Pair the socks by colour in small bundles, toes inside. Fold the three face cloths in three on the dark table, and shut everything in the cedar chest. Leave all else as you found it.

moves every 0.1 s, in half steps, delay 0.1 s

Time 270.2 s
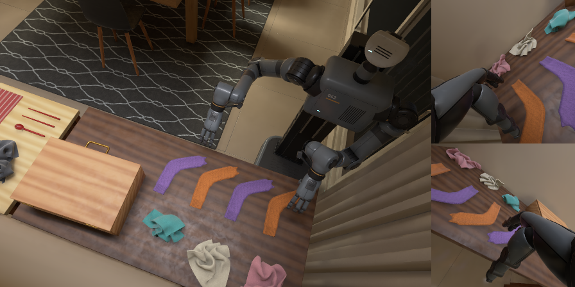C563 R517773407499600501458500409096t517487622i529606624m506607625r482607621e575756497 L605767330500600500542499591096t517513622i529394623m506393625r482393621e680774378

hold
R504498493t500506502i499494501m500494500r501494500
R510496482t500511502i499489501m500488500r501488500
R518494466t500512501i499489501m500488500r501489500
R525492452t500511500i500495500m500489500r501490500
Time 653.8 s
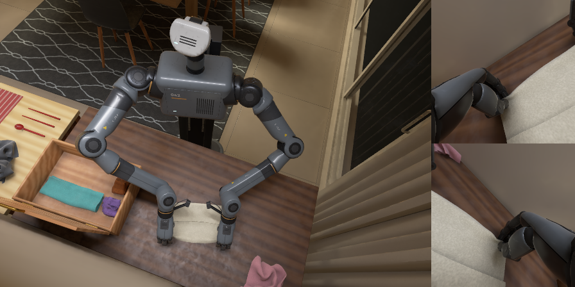C563 R471809295499600491493491401000t518543621i525560624m506558624r487556621e404715359 L528809290499600491507509599000t517459621i525442624m506442623r487445621e597744377

Rt503522490i499483494m500492497 Lt503477489i499517493
Rr500498500 Lm500508497
Rt503522489 Lt504477489i498518493r500501500
R500498500t503523489i498482493m500491497r500498500 L503500499e502494497
R500492500 L502492501r500501500e505490496
R501482503 L502482504t504476488i498519493m500508497r500501500e508488498
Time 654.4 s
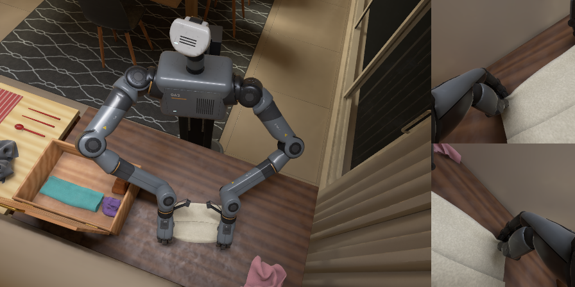C563 R471808295499600491493491401000t518543621i525560624m506557624r487553621e404715359 L528808290499600491507509599000t517459621i525442624m506443623r487447621e598743377

R501472506t503524488i498481493m500491496 L501472506497500501500
R500466510497500501500r500499500 L499466512t504475488r500501500
R500464514 L502464516497500501500t504474488i498519492m500508497r500501500
R501466520497500501500t503525488i498481492m500491496 L503466521497500501500r500501500
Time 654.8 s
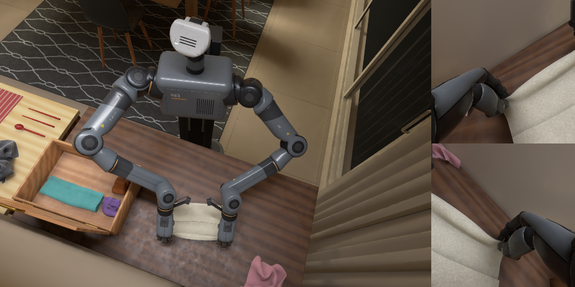C563 R471801297499599490493490401000t517542621i525559625m506556624r487552621e401711360 L528801293499599489507511599000t517459622i524442625m506444624r487448621e601740378

R502468526496500499500e486480507 L502468526496500499500r500501500
R503474531496500499500e489480505 L500474532t504473487i498520491m500509496r500501500
R503480536496500502500i498480492r500499500e488488507 L503480536497500501500r500501500
R501488537496500502500m500490495 L503486538496500499500
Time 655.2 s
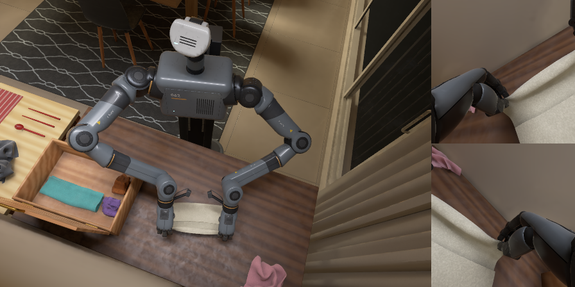C563 R471796304499599487493486401000t517542622i525560625m506557625r487552621e398708361 L529795299499599487507514599000t517459622i524442625m506444624r487449621e605738382

R503492538496500499500 L503492538496500499500r500501500
R502496540t504526487 L502494540497500501500
R501498542497500501500 L503496543497500501500e516490523
R504500541496500502500 L501500542496500499500
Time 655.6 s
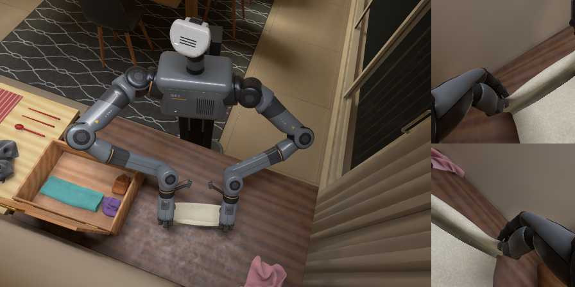C563 R472794312499599484493484402000t517542622i525559625m506556624r487551621e395709363 L529794308499599483507517598000t517459622i524442625m506444624r487450621e608737387

R505504539494500501500 L503506538496500499500
R503512538e498512503 L503512538496500502500
R501518537497500501500e499512502 L503516538496500502500
R501522537497500501500e502518501 L501520537
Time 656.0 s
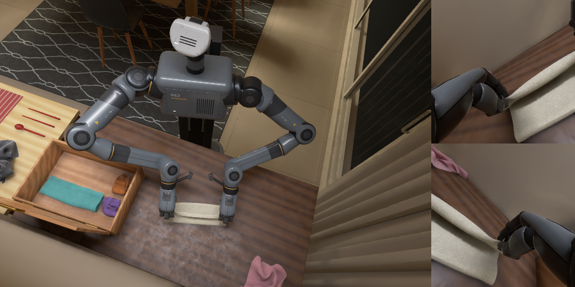C563 R472796320499598480493480402000t517542622i525560625m506556624r487551621e395712364 L530796316498598480507520598000t517459622i524442625m506444624r487450621e610737393

R503524536 L501522534498500499500
R503522528 L503524528
R500522524 L502524526
R500518517 L502518518
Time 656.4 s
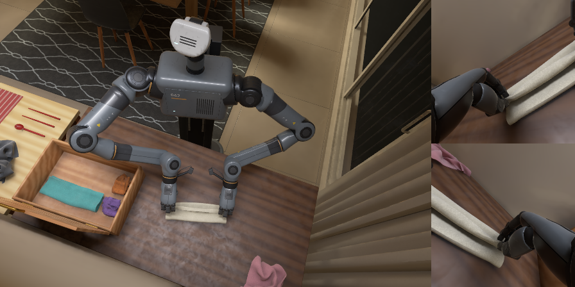C563 R473801327498598480493480402000t517542622i525560625m506556624r487551621e395716365 L530801323499598479507521598000t517459622i524442625m506444624r487450621e611739397

R501514513 L501512513
R500508507 L500508507
hold
hold
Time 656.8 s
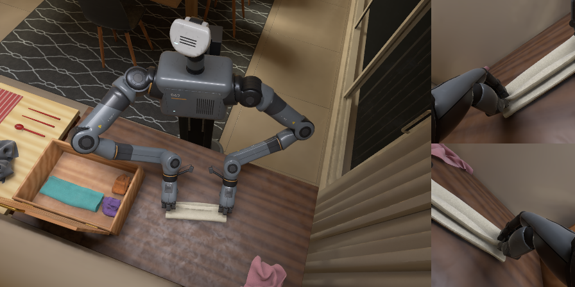C563 R473803329498598480493480402000t517542622i525560625m506556624r487551621e396718365 L530803324499598479507521598000t517459622i524442625m506444624r487450621e611740398

R501500503 L501500503
R501500506t503521490i499483493m500492496r500501500 L501500506t503478490i499517493m500507497r500498500
R500500507t501507497i499492496m500498498r499506500 L500500507t501492497i499508497m500501499r499494500
R500500507t500495501i500498499m500502500r499507500 L500500507t500503501i500501499m500498500r499492500
R500502507t499488502i500503500m500506500r499510500 L502502508t500511501i500495499m500494500r499492500
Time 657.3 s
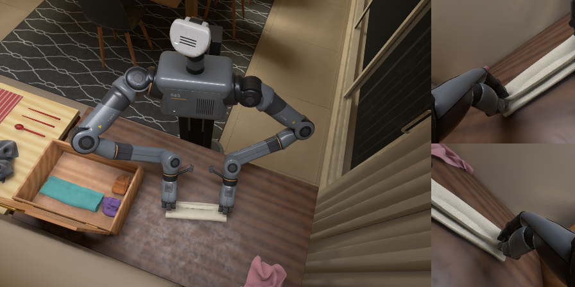C563 R473803330498598480493480402000t517542622i525560625m506557625r487553621e396718365 L530803325499598479507521598000t517459622i524442625m506443625r487448621e611740399

R502502508t499490502i500501500m500503500r500505500 L502502508t500508502i500499500m500498500
R502502508t499488501i501506500m500507500r499507500 L500500507t500511501i501493500m500493500r499493500
R502500508t500497500i500502500m500502500r500502500 L500500507t500504500i500497500m500497500r500496500
R500500507t500495500i501506500m500506500r499506500 L500502507t500506500i501494500m500493500r499493500
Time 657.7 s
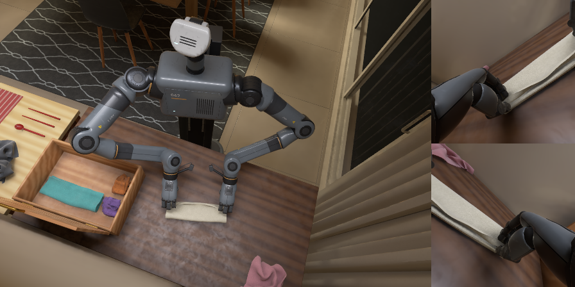C563 R473803331498598480493480402018t516529624i525563625m506564624r486563621e396719365 L530803327499598479507521598017t517470624i525437625m506437625r486438621e612740400

R500502507 L500502507m500496500
R500500510503500499500e501496498 L500500510503500499500
R500498514506500499500e499490497 L502498516507500500500i500498500m500499500
R500494517510500500500t500497500i500503500m500503500r500503500 L500494517510500500500t500503500i500497500m500497500r500497500e506486494
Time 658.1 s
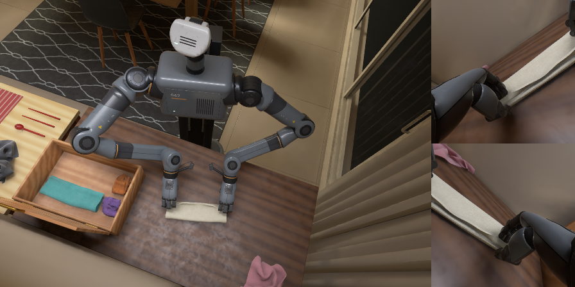C563 R473803333499598481493481402025t516526624i525568625m506568625r486568621e395718365 L530803329499598481507519598025t517474624i525432625m506432625r486432621e612739401

R505488518513500499500 L498486518513500499500e505484489
R507476514514500500500 L493476514514500500500e503484485
R508468510514500500500 L491468510513500499500
R507464500510500500500 L491464503511500498500
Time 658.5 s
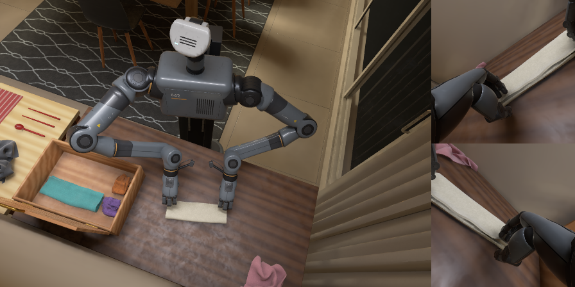C563 R474800337499600491493490401031t516524624i526570625m506571625r485571621e394714365 L529800333499599490507510599031t517477624i526430625m506429625r485429621e613736398

R506466494506500499500 L489466498
R506470487 L490470491503500499500
R507474483503500499500 L490474486
R506482485 L492482487
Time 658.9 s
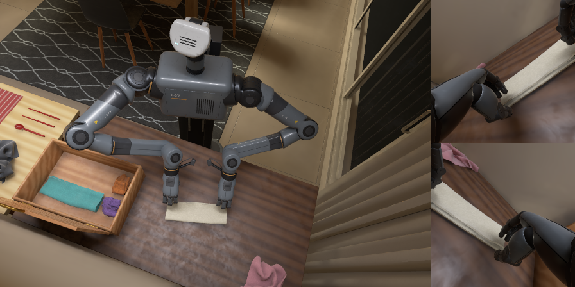C563 R475793336500600494493494400031t516524624i526570625m506571625r485571621e394710365 L527793332499600494507506600031t517477624i526430625m506429625r485429621e612735395

R505488489 L493488488
R502494494
L498498499
R500500500
